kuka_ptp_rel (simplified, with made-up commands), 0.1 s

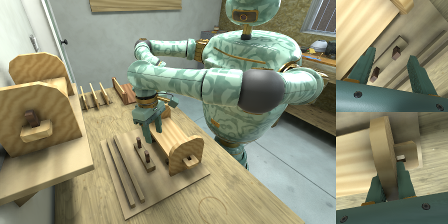R joints 101 37 -93 119 -122 105 50, 409 -122 118, 1 2 -100, -1 -100 -2, 16. L joints 113 12 -103 80 -108 109 -31, 507 52 165, -6 10 -99, 88 48 -1, 51. Torso joints 308. Base. Camera 682 455 555, -41 -72 -56, -87 50 0

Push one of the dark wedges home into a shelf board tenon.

R: GRIP(0.0)
L: PTP_REL {A1 -1.12, A2 -1.80, A3 -1.48, A4 -2.09, A5 -0.38, A6 -1.69, A7 -6.96}
L: GRIP(48.9)
